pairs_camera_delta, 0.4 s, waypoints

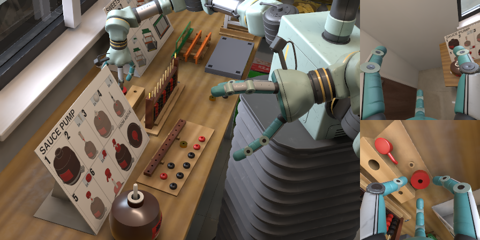R -222 -143 1760, -6 77 63, -20 -63 75, 61, tips 0 -39 146, 34 19 146, -33 19 146. L 86 -16 856, -95 26 17, -1 -58 82, 142, tips 0 82 147, 71 -41 147, -71 -41 147. Base. Camera 1079, 6 -77 -63

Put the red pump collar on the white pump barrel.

R: position x=-2 y=+19 z=+16 grip=+1 thumb thumb_x=+0 thumb_y=+0 thumb_z=+0 index index_x=+0 index_y=+0 index_z=+0 middle middle_x=-1 middle_y=+0 middle_z=+0 | L: rotation rx=+0.0 ry=+0.0 rz=+0.0 | base forward=+0 left=+0 turn_left=+0.0
